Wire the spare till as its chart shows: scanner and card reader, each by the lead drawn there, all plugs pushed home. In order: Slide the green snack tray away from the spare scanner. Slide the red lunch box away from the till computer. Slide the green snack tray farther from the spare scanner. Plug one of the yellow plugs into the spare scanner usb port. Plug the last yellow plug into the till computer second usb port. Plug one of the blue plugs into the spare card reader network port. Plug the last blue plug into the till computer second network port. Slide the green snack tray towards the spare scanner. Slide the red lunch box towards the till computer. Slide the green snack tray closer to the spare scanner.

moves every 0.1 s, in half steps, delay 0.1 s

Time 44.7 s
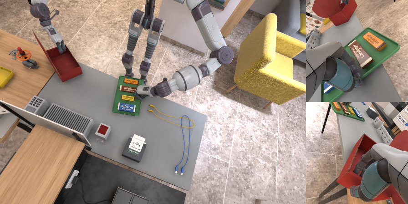C564 R387785471497600497560500420031t521532653i530584654m506583654e369671587 L538796393499600498597500477000t522451653i529434655m506437653e657716438

Li501500500m500499500
Lt500501500i500499500
Lm500498500
Lt500501500i499499500m500498500
Lt500504499i499494499m500494500
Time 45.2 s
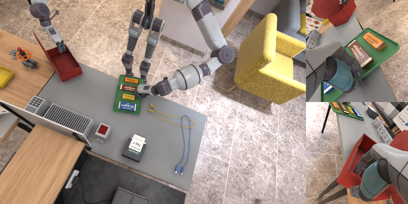C564 R387785471497600498560500420031t521532653i530584654m506583654e369671587 L539796394499600498597500476000t521454653i530432655m506435653e658716439

Lt500509500i500489499m500490501
L500500500t500508500i500488499m500491501
Lt500504500i500490499m500494501
Lt500499500i500498500
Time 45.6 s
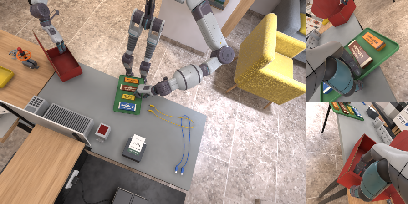C564 R387785471497600497560500420031t521532653i530584654m506583654e369671587 L539796394499600498597500476017t521461653i529423654m506426654e658716439

Lt500499500i500503501
hold
hold
hold
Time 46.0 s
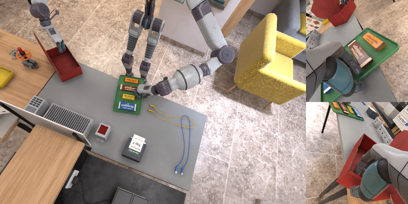C564 R387785471497600497560500420031t521532653i530584654m506583654e369671587 L539796394499600498597500476018t521461653i529422655m506424654e658716439

L500484500
L500466500e508480494
L500454500
L500454500
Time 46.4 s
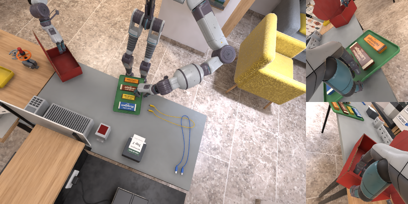C564 R387785471497600497560500420031t521532653i530584654m506583654e369671587 L539792394499600498597500476018t521461653i529423655m506423654e659714439

L500458500
L500464500
L500478500
hold
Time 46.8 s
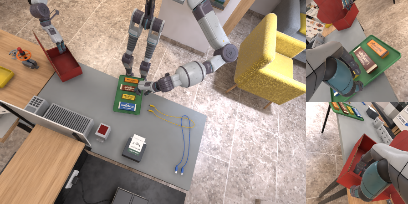C564 R387785471497600497560500420031t521532653i530584654m506583654e369671587 L539784394499600498597500476018t521461653i529423655m506423654e660711438

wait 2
Lt500501501i500498501
Lt499512502i499485503m500509493
Lt499530503i496466503m501522471
Lt501542500i494460499m502521453
